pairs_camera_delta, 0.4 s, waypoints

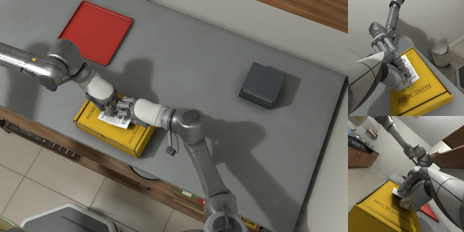R -148 3 1229, -55 8 83, -74 -50 -44, 24, tips 15 29 134, 25 69 135, 6 72 136, -12 69 131. L -222 -22 1261, 2 45 89, -89 -41 22, 4, tips 17 -40 134, 25 -61 135, 7 -59 135, -11 -61 132. Base. Camera 1253, -1 -37 -93

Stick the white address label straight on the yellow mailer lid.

R: position x=+3 y=+1 z=+0 rotation rx=-0.2 ry=+0.1 rz=-0.1 grip=-1 thumb thumb_x=+0 thumb_y=+2 thumb_z=+0 index index_x=+0 index_y=+0 index_z=+0 middle middle_x=+1 middle_y=+5 middle_z=+2 ring ring_x=+0 ring_y=+0 ring_z=+0 | L: position x=-2 y=+5 z=+9 rotation rx=-0.2 ry=-1.2 rz=+0.3 grip=+1 thumb thumb_x=+1 thumb_y=-3 thumb_z=-1 index index_x=+0 index_y=+0 index_z=+0 middle middle_x=+0 middle_y=-9 middle_z=+4 | base forward=+0 left=+0 turn_left=+0.0
